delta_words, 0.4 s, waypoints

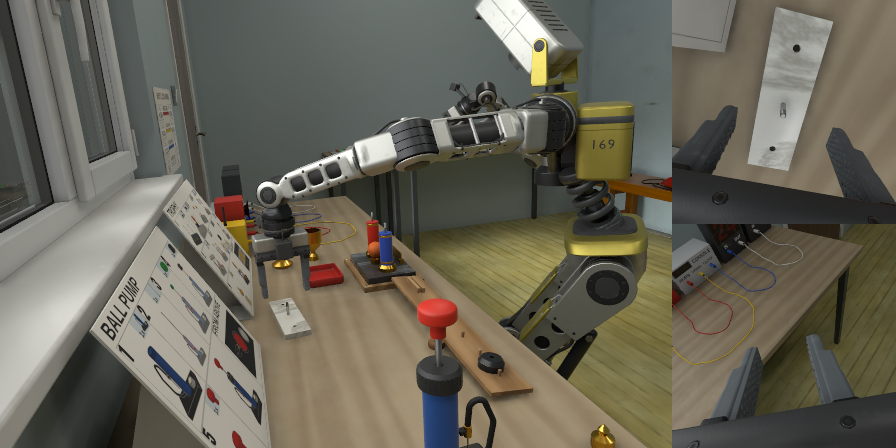R 322 148 1716, -72 53 45, 53 0 85, 40. L -139 389 990, 0 100 0, 95 0 30, 79. Base. Camera 463, -2 25 97, 100 8 0

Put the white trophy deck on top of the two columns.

R right 0 L down 36 ccw 1 close 9 B500500500
